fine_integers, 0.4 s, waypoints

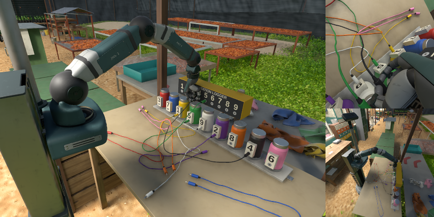R 692 86 1072, 27 -56 -79, -17 78 -61, 0, tips 17 36 106, 19 58 107, 6 41 64. Base. Camera 5 -672 1540, 46 76 -46, 85 -52 0
69215,8617,107162,-3701,27625,-9177,0,1692,3609,10552,1909,5802,10750,553,4069,6401,0,0,0

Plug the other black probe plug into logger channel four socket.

69777,8672,107248,-3688,27589,-9224,0,2035,5655,9231,2279,3872,9452,550,4061,6399,6,0,0
